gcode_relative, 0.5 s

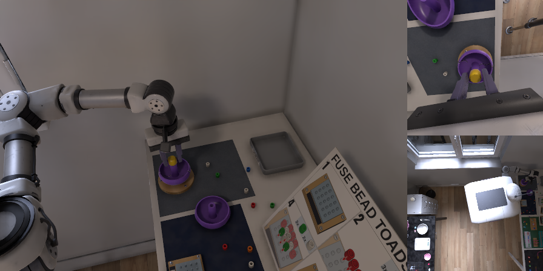R 603 207 94, 0 0 -100, -100 5 0, 32. Base. Camera 501 -424 764, 23 70 -68, 92 -38 -8

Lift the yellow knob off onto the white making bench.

G91 G1 X0.2 Y0.0 Z-0.6 A-0.1 B-0.1 C-59.1 S31.7
